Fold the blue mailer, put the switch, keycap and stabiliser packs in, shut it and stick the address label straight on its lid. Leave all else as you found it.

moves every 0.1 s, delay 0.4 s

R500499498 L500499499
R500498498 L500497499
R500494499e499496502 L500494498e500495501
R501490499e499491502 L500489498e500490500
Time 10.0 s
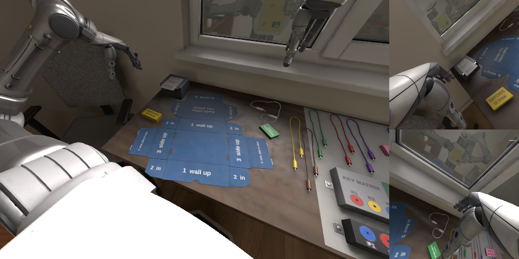C550 R569537353500600500555500583103t509490633i525612635m507613635r489613631e614501269 L433564380500600500445500417104t509510633i525388635m506387635r489387631e368563306 E534549

R501485498e499486501 L500485498e500485500
R500481498e499483501 L501481498e500481501
R500476498e498480502 L501476499e501478502
R500473498e498478501 L500472499e501475503
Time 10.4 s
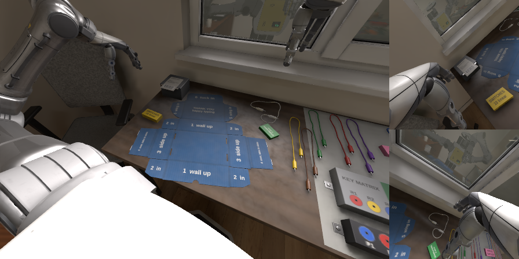C550 R569537353500600500555500583103t509490633i525612635m507613635r489613631e614501269 L433564380500600500445500417104t509510633i525388635m506387635r489387631e368562307 E534550

R501476498e498479501 L500475499e500477501
R500478499e499481502 L500478498e500479501
R500479499e499481502 L500479498e500479500
R500479499e499480502 L500478499e500479500
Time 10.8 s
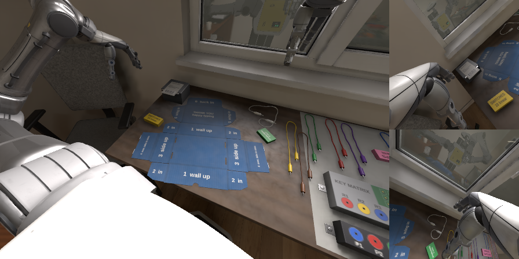C550 R569536353500600500555500583103t509490633i525612635m507613635r489613631e614502269 L433563380500600500445500417104t509510633i525388635m506387635r489387631e368563307 E534549

R501478498e499479501 L501478499e500478501
R501479498e499480501 L501478498e500479501
R500480498e499481501 L500479498e500480500
R500480498e499482502 L500480498e500480500
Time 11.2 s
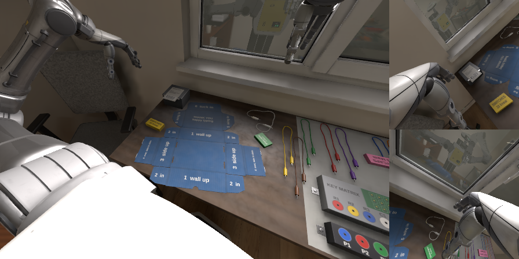C550 R569535353500600500555500583103t509490633i525612635m507613635r489613631e613502269 L433562380500600500445500417104t509510633i525388635m506387635r489387631e368563307 E534549

R500480498e499482502 L500480499e500480500
R500480498e499482502 L500480499e500480501
R500480498e499481502 L501479498e500480501
R501478498e499480502 L501478498e500479501
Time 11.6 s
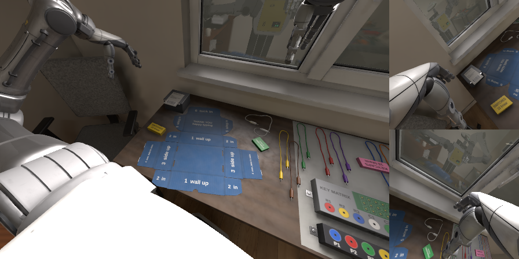C550 R569535353500600500555500583103t509490633i525612635m507613635r489613631e613500268 L433562380500600500445500417104t509510633i525388635m506387635r489387631e368561307 E534549

R501478498e499480502 L500478498e500478500
R500478498e499479502 L500477498e500478500
R500478499e499479502 L500477498e500478500
R500476499e498478502 L500476499e500476501
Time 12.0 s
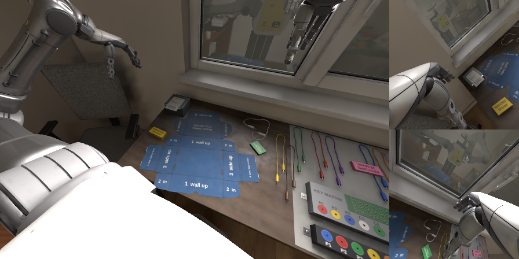C550 R568535353500600500555500583103t509490633i525612635m507613635r489613631e613502268 L433562380500600500445500417104t509510633i525388635m506387635r489387631e368563307 E534549

R500477498e499479501 L500477499e500477501
R500479498e499480501 L501478498e500479501
R501479498e499481502 L501479498e500479501
R501479498e499481502 L500479498e500479500
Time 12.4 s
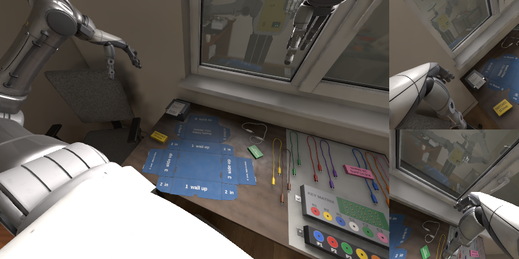C550 R569536353500600500555500583103t509490633i525612635m507613635r489613631e613501268 L433563380500600500445500417104t509510633i525388635m506387635r489387631e368562307 E534549

R500478498e499480502 L500478498e500478501
R500478498e499480502 L500478498e500478501
R500479498e499480502 L500479499e500479500
R501484498e500482502 L500483498e500481499
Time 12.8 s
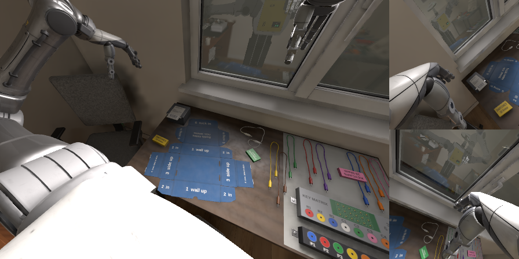C550 R569535353500600500555500583103t509490633i525612635m507613635r489613631e613502268 L433562380500600500445500417104t509510633i525388635m506387635r489387631e368563307 E534549

R501489498e500488502 L501488498e500487499
Re500495502 Le500493500
hold
R500498499 L500498499
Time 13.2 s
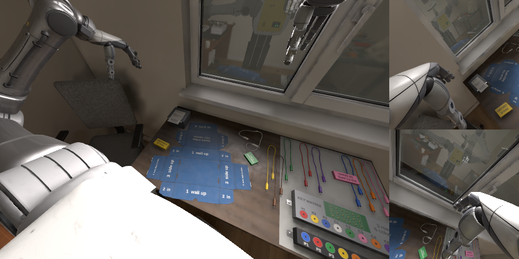C550 R569536353500600500555500583103t509490633i525612635m507613635r489613631e614502268 L433563380500600500445500417104t509510633i525388635m506387635r489387631e368563307 E534549

hold
hold
hold
L503498499 B499500501
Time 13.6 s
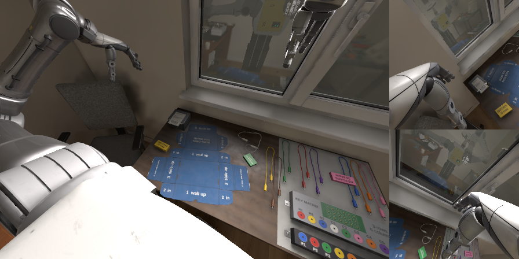C550 R569538353500600500555500583103t509490633i525612635m507613635r489613631e614502268 L433565380500600500445500417104t509510633i525388635m506387635r489387631e368563306 E534549

L507498503500501500500 B497499504
L512498508500502500500 B495499509
L518498511501503500500 B492498513
L522498513501503500500 B490497516
L526498515501504500500 B488497519
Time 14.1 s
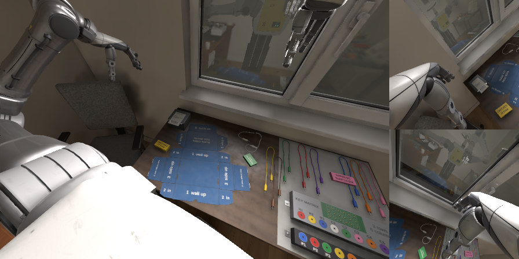C550 R569537353500600500555500583103t509490633i525612635m507613635r489613631e614502268 L433564380500600500445500417104t509510633i525388635m506387635r489387631e368562306 E534549

L529498517500504499500 B488497521
L530499518500504499500 B487497521
L530499518501504499500 B487496521
L529498516501504500500 B488497520
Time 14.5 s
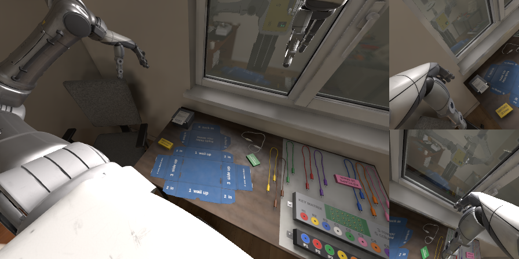C550 R568537353500600500555500583103t509490633i525612635m507613635r489613631e613501268 L439564384500600500442500418104t509510633i525388635m506387635r489387631e369556309 E534549

L525498512501504500500 B489497518
L521498510501503499500 B491498515
L515499507 B493498511
L509498504501501499500 B496499506
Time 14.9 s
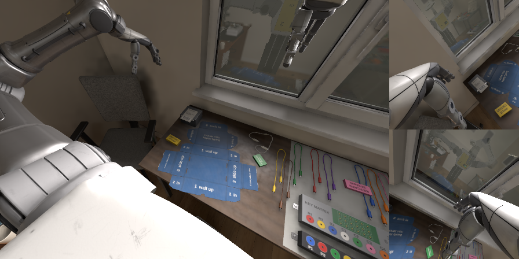C550 R569537353500600500555500583103t509490633i525612635m507613635r489613631e614501268 L453564393500600499437499422104t509510633i525388635m506387635r489387631e374543318 E534549

L505499501
L502499499
hold
hold
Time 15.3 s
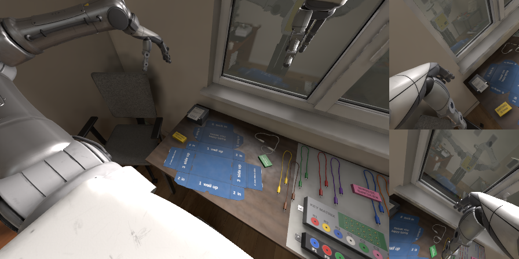C550 R569537353500600500555500583103t509490633i525612635m507613635r489613631e614501269 L461564398500600500434499425104t509510633i525388635m506387635r489387631e380529322 E534549

hold
hold
E488500
E461499
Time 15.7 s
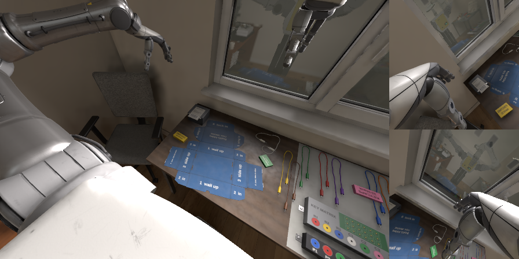C550 R569537353500600500555500583103t509490633i525612635m507613635r489613631e614501268 L462564399500600500433500426104t509510633i525388635m506387635r489387631e380528322 E534549

E428498
E401498
E391498
E403498
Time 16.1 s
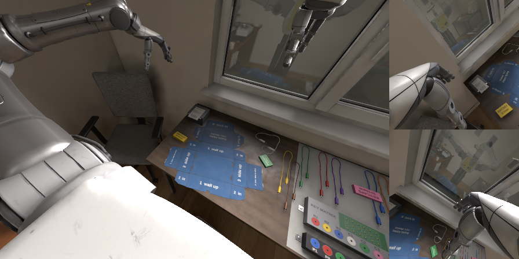C550 R568537353500600500555500583103t509490633i525612635m507613635r489613631e614501269 L462564399500600500433500426104t509510633i525388635m506387635r489387631e380528322 E534549

E433498
hold
hold
hold
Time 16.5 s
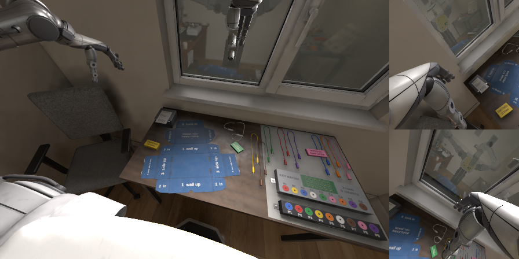C549 R522537368500600500523500597103t509490633i525612635m507613635r489613631e593502305 L406564375500600500463500407104t509510633i525388635m506387635r489387631e356528274 E513549

hold
hold
hold
hold
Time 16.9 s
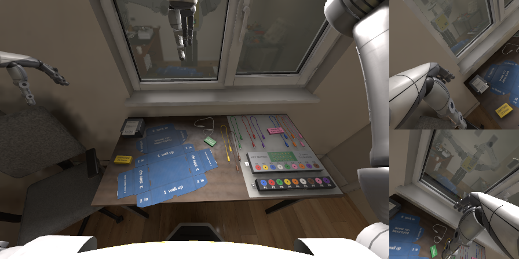C549 R490537369500600500501500600103t509490633i525612635m507613635r489613631e574502323 L376565350500600500485500401104t509510633i525388635m506387635r489387631e350528240 E500549

R500501498500500501500
R496505497498500504500
R489512494496500509500e500511505
R481518490493500514500e502516507
R474523485489501520500e504522509
R467526479484502526500e506529511
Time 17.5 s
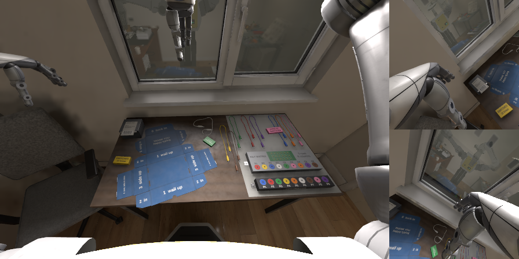C549 R489538369499600500500500600103t509490633i525612635m507613635r489613631e574502324 L375565348500600500486500401104t509510633i525388635m506387635r489387631e349528238 E500549

R463526473479504531500e508537512
R460521468474507535500e509543512
R460514464468511538500e510548511
R462504463461514541500e511552509
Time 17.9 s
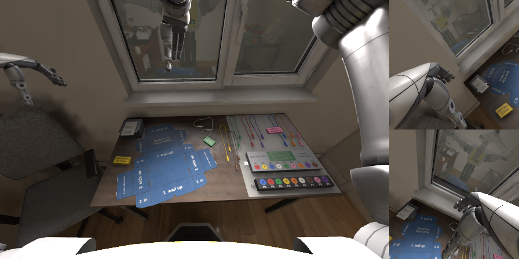C549 R480545365481598490499510599103t509490633i525612635m507613635r489613631e575508327 L375565349500600500486500401104t509510633i525388635m506387635r489387631e350528239 E500549

R467494466453517543500e514558506
R477484475446520543500e516563503
R488477488438522542500e516567499 Le501495500
R501474503432523541500e515568494
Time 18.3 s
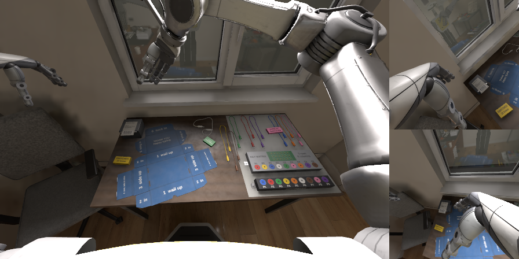C549 R461553352438569463496544590103t509490633i525612635m507613635r489613631e579524331 L375565348500600500486500401104t509510633i525388635m506387635r489387631e349528238 E500549

R514481520427523539500e515572489
R527490536423523539500e515572483
R538508547421522538500
R547528552421522537500
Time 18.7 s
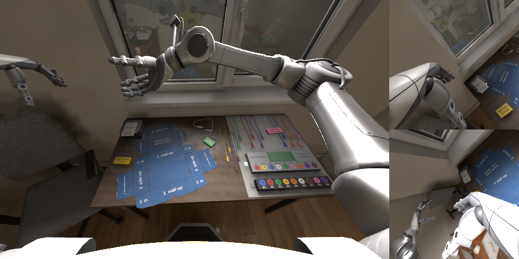C549 R449545341407489465474588541103t509490633i525612635m507613635r489613631e585548332 L375565348500600500486500401104t509510633i525388635m506387635r489387631e349529238 E500549

R552549551421522536500 L501499498
R555568543423522536500e511564464
R555582531427523534500e509559462
R552592517431524532500e508553460
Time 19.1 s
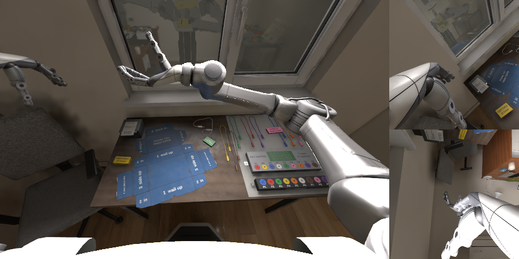C549 R461540362435444551424552460103t509490633i525612635m506613635r489613631e592574326 L375565348500600500486500401104t509510633i525388635m506387635r489387631e349528238 E500549

R548594502437524529500e507546460
R543592489443524526500e506540461
R538586479448524522500e505533464
R533577472454523517500e504527467
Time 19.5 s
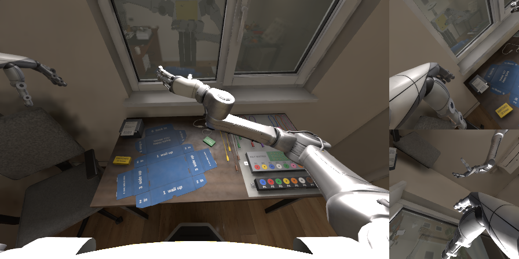C549 R485572380474511596408466479103t509490633i525612635m506613635r489613631e598598312 L375565349500600500486500401104t509510633i525388635m506387635r489387631e349528238 E500549

R527565468461520513500e503522471
R521554467468517510500e502518475
R517541471475515508500e501513481
R512529477482511505500e501509487
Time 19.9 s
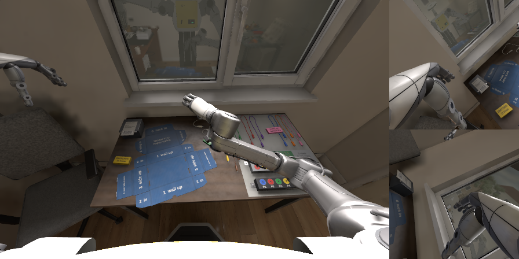C549 R502612375487574566430446546103t509490633i525612635m506613635r489613631e602615296 L375565349500600500486500401104t509510633i525388635m506387635r489387631e349528239 E500549

R508517485488507503500
R504507492494503501500
hold
R501500499
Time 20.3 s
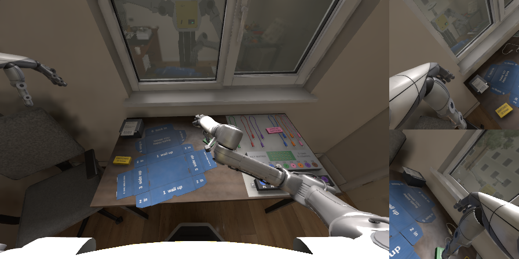C549 R510634361486593533452465580103t509490633i525612635m506613635r489613631e603623285 L375565349500600500486500401104t509510633i525388635m506387635r489387631e349528239 E500549

hold
hold
hold
hold
R502498498
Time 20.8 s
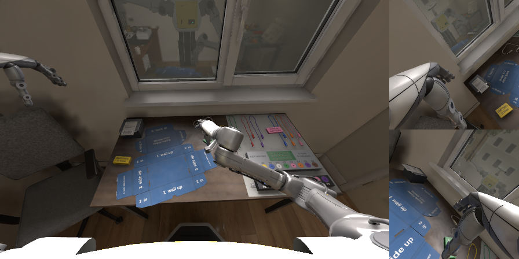C549 R512637358486595526456470585103t509490633i525612635m507613635r489613631e603624282 L375564349500600500486500401104t509510633i525388635m506387635r489387631e349528239 E500549

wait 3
B497499505
B489497519
B478494536
B468491552
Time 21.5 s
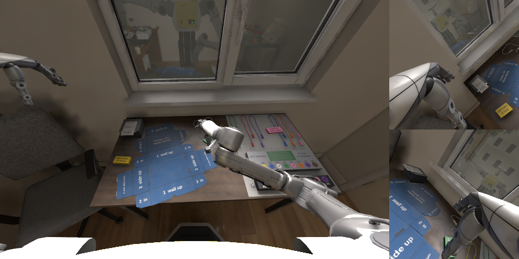C549 R512637358486596526456470585103t509490633i525612635m507613635r489613631e604624282 L375564349500600500486500401104t509510633i525388635m506387635r489387631e349528239 E500549

B462489562
B459488566
B461488564
B466490557
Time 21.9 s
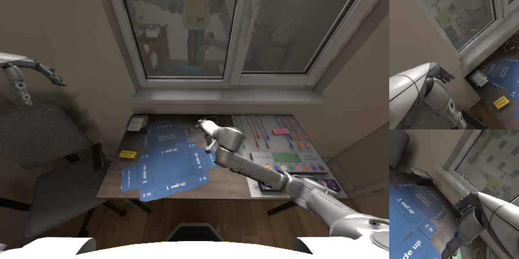C549 R512638357486596526456471585103t509490633i525612635m506613635r489613631e605624280 L375565348500600500486500401104t509510633i525388635m506387635r489387631e349528241 E500549

B474492545
B484495527
hold
hold
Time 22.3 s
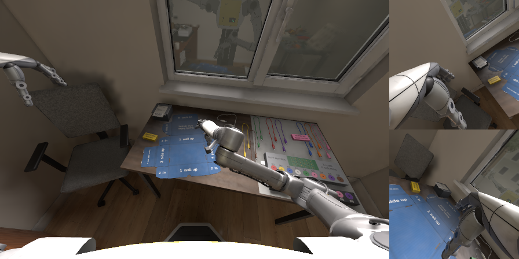C549 R512637358486595527456470585103t509490633i525612635m507613635r489613631e604624283 L375564349500600500486500401104t509510633i525388635m506387635r489387631e350528240 E500549

hold
hold
hold
hold
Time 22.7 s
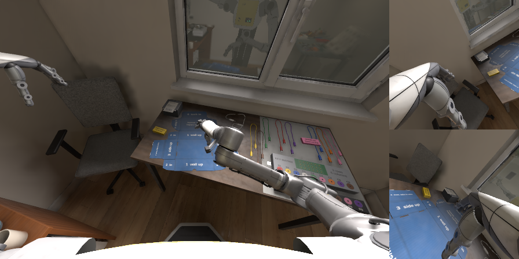C548 R512637359486595527456470585103t509490633i525612635m507613635r489613631e604624284 L375564349500600501486501401104t509510633i525388635m506387635r489387631e350527241 E500549

hold
hold
hold
hold
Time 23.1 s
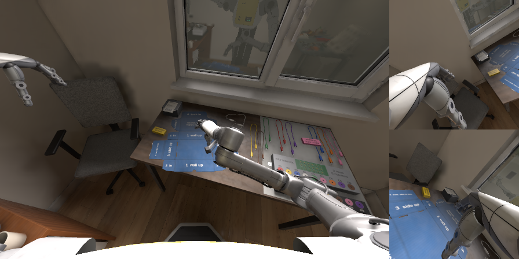C549 R512637358486595526456470585103t509490633i525612635m506613635r489613631e604624282 L375564349500600500486500401104t509510633i525388635m506387635r489387631e349528239 E500549

hold
Lt501492502i500495498m500498500
Lt505465505i501484493m500489498r499494498
Lt512428497i503469481m499466490r498487496
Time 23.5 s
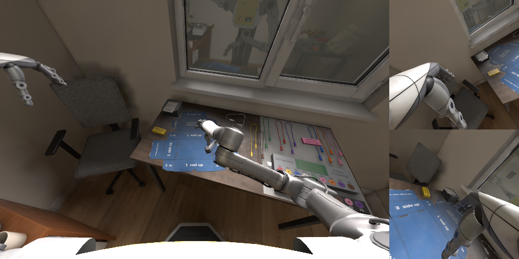C549 R512637358486596526456470585103t509490633i525612635m506613635r489613631e604624282 L375564349500600500486500401104t509510633i525388635m506387635r489387631e349528239 E500549

Lt518405473i504462472m498455480r495469485
Lt516423466i503476480m498468483r494471484
Lm499485488r495475481
Li500496495m500492492r498491492
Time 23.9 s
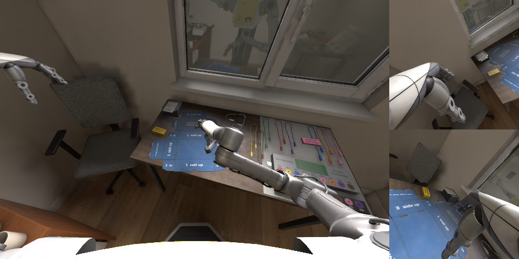C549 R512637358486596526456470585103t509490633i525612635m507613635r489613631e604624282 L375564349500600500486500401094t512489637i525378631m507380634r488383630e349528239 E500549

Lt501495494i498501501m500499499r499498498
Lt499507499i491528520m499531519r500519514
Lt496525496i490566528m500589515r503568519
Lt494545488i494583519m502607472r507600485
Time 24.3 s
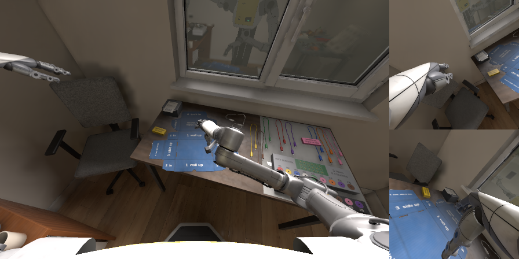C549 R512637358486596526456470585103t509490633i525612635m507613635r489613631e604624282 L375564349500600500486500401039t529400607i529350611m505339615r482349611e349528239 E500549

Lt494545484i499568503m503575447r507581449
Li502539496r505537446
Lt499508492i501515497
Lt500504497i500505499m500501496r500500492
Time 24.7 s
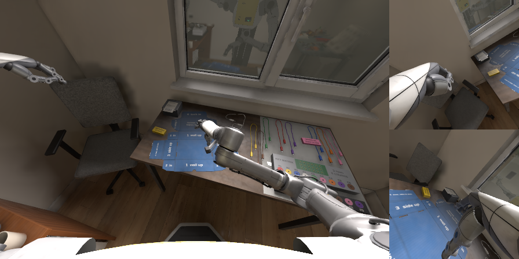C549 R512637358486596526456470585103t509490633i525612635m506613635r489613631e604624282 L375564349500600500486500401000t527414604i518394636m504403634r483396631e349528239 E500549

Lr500500497
Rt501508502i500505498m500502500 Li500502499
Rt505535505i501516493m500511498r499506498 Lt500501500i500501500
Rt512572497i503530482m499533490r498513496
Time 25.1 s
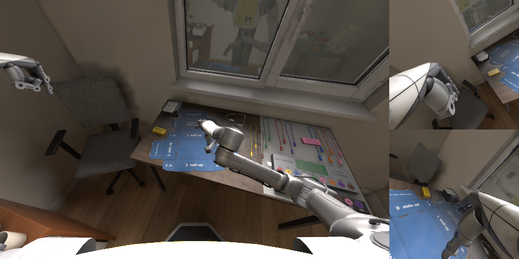C549 R512637358486596526456470585103t509490633i525612635m506613635r489613631e604624282 L375564349500600500486500401000t523450588i519445635m507453582r489456573e349528239 E500549

Rt518596473i504535474m498545480r495531485
Rt516577466m498532483r494529484
Rm499515488r495525481
Rm500508492r498509492
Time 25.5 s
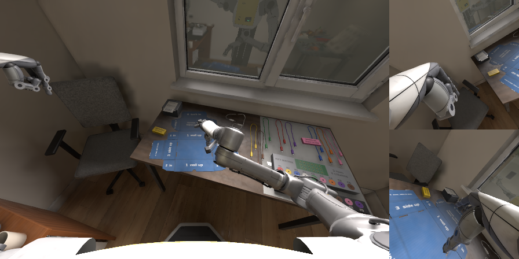C549 R512637358486596526456470585094t512511637i526623630m507620634r488617630e604624282 L375564349500600500486500401000t523452587i519448635m507453581r489456571e349528239 E500549

Rt501505494i498498502m500502499r499502498
Rt499493499i491469522m499470518r500481514
Rt496474496i490433529m500411516r503433519
Rt494454488i493414518m502392473r507400486
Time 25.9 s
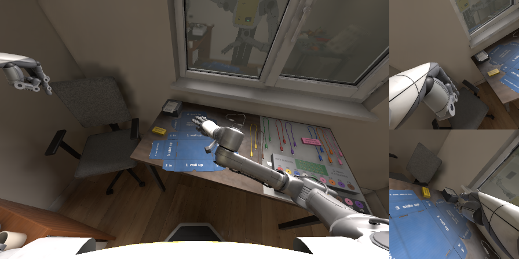C549 R512637358486596526456470585040t529600606i529651610m505660615r482651611e604624282 L375564349500600500486500401000t523452587i519448634m507453581r489456571e349528239 E500549

Rt494456483i498438504m503424450r507418449
Ri502463496r505462446
Rt500495489i501485497
Rt500498499i500496499m500499494r500500492
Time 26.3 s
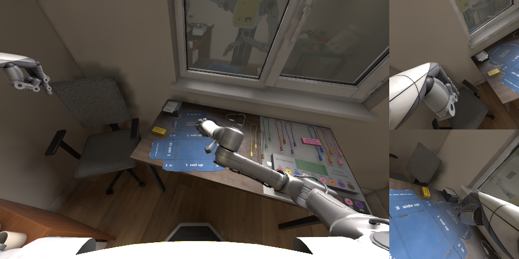C549 R512637358486596526456470585001t527584606i518605637m504598634r483604630e604624282 L375564349500600500486500401000t523452587i519448634m507453581r489456571e349528239 E500549

Rt500498499i500498499m500500496r500500497
Rt500498499m500500497 Le500501502
Rt500499498i500499500 Le498508503
Ri500499500 Le497514505
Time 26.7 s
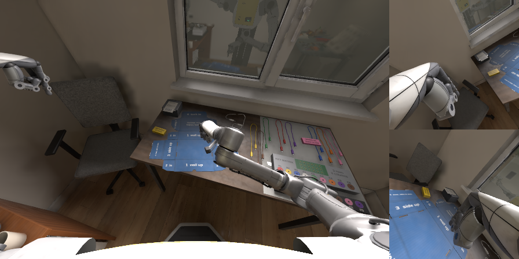C549 R512637358486596526456470585000t523550589i518554635m507547584r489543574e604624282 L375564349500600500486500401000t523452587i519448634m507453581r489456571e349528239 E500549

Rt500500499i500499500 Le497517508
Ri500499500 Le497520509
R505502503500502500500i500501500 L510510502501500500500e497525511
R511507508500504500500 L523527509502499500500e498522512
